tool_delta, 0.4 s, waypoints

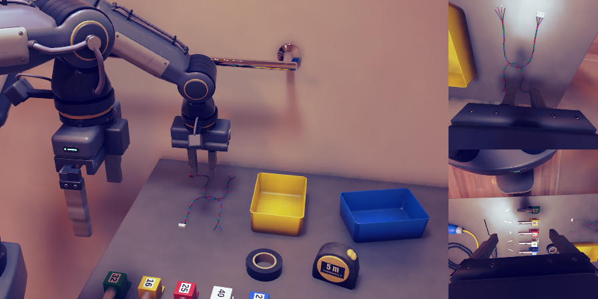R -165 397 558, 0 100 0, 14 0 99, 110. L -44 577 913, 2 99 17, -99 -1 15, 26. Camera 629, 0 50 87, 100 0 0

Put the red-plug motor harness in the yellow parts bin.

R500500500500500500500 L501501542500500500500
